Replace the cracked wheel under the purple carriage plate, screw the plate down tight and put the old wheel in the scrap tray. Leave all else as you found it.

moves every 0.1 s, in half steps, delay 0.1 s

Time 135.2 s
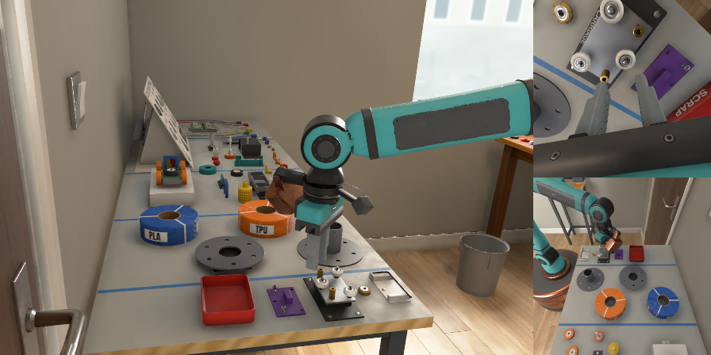C519 R525607440500600500443500418030

R446522465500610500500
R461522473500584500500
R480514485500552500500
R491506494
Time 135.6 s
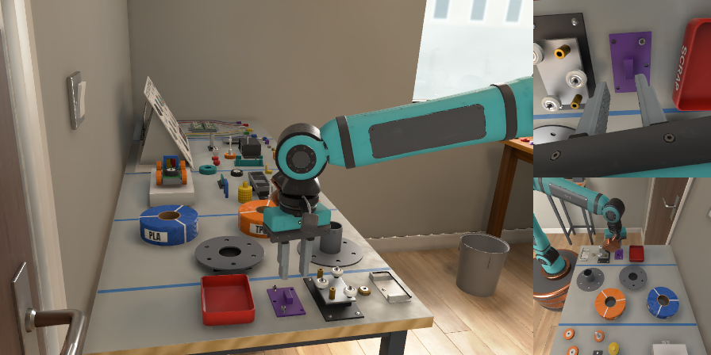C519 R515610434500600500405500468030

hold
hold
hold
R502512499
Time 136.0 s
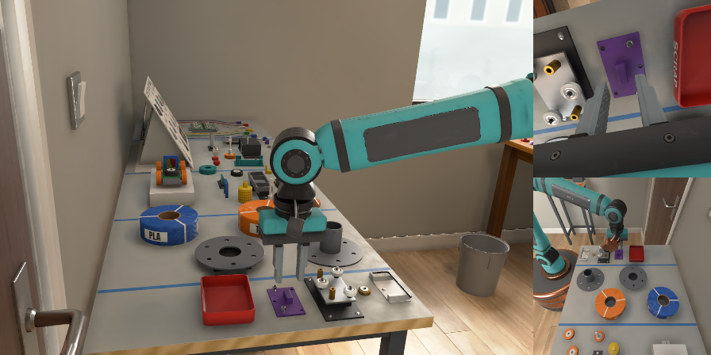C519 R514611434500600500402500479030

R502526499
R503542498
R504550499
R503542500
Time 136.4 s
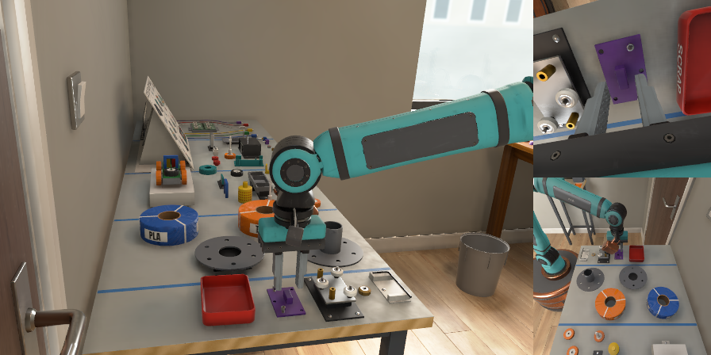C519 R514616434500600500402500479030

R503530500
hold
R502504499
hold
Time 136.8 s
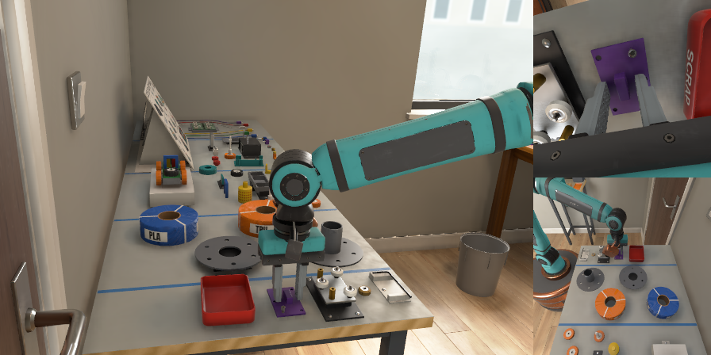C519 R514621434500600500402500479030

R502498499500500500470
hold
hold
hold
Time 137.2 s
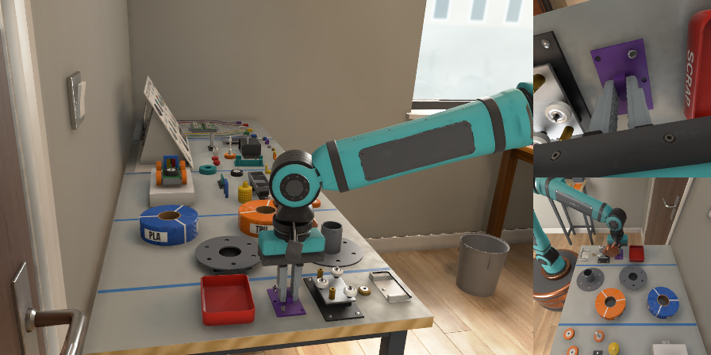C519 R514621434500600500402500479012

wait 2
R502490499
R502482499
R503464500
R503450500
R503446500
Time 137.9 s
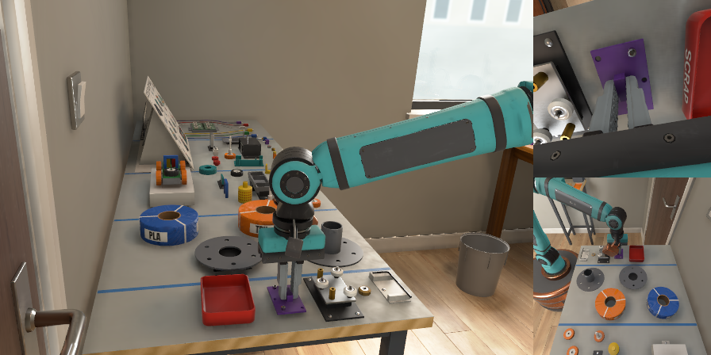C519 R514619434500600500402500479011

R504452499
R517456503
R539456509
R577460519
